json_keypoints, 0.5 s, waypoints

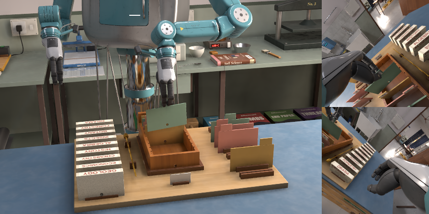R 422 -111 242, 0 0 -100, 87 49 0, 25, tips 15 27 125, 21 66 125, 4 67 125. L 404 255 190, -2 -2 -100, -87 -48 2, 0, tips 16 -41 123, 20 -54 125, 4 -53 124. Base. Camera 1687 703 690, -88 -32 -36, -33 94 -3
{"right": {"points": [422.2, -111.4, 362.3, 402.7, -122.1, 242.3, 441.8, -100.4, 242.3], "thumb": [14.8, 27.0, 124.7], "index": [21.1, 66.4, 125.2], "middle": [4.2, 67.0, 125.2]}, "left": {"points": [406.2, 256.9, 309.7, 395.6, 249.7, 190.0, 413.1, 259.4, 189.5], "thumb": [15.7, -40.7, 123.5], "index": [19.5, -54.3, 124.7], "middle": [4.2, -52.8, 123.5]}, "base": [0.0, 0.0, 0.000]}

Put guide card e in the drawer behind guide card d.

{"right": {"points": [422.1, -111.6, 362.0, 402.3, -122.4, 242.0, 441.9, -100.4, 242.0], "thumb": [15.1, 26.4, 123.9], "index": [21.1, 66.6, 125.1], "middle": [4.2, 67.3, 124.9]}, "left": {"points": [397.7, 256.6, 303.1, 393.1, 249.0, 183.0, 411.3, 257.3, 183.5], "thumb": [16.2, -52.6, 118.9], "index": [19.5, -47.4, 122.1], "middle": [4.9, -48.1, 121.2]}, "base": [0.1, -0.1, 0.000]}
